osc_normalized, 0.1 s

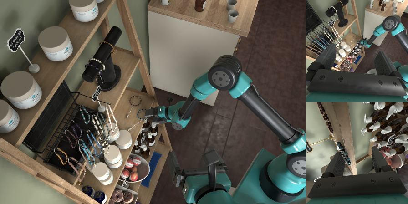R 701 -72 -12, 73 44 -52, -44 -28 -85, 66. L 333 212 669, 72 -54 -44, -67 -71 -22, 94. Camera 279 423 1314, 31 -38 -87, -79 -62 -1

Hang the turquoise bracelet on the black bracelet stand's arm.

[-0.002, 0.004, 0.012, 0.041, -0.076, -0.028, -0.40, 0.000, 0.000, 0.000, 0.000, 0.000, 0.000, -1.00]
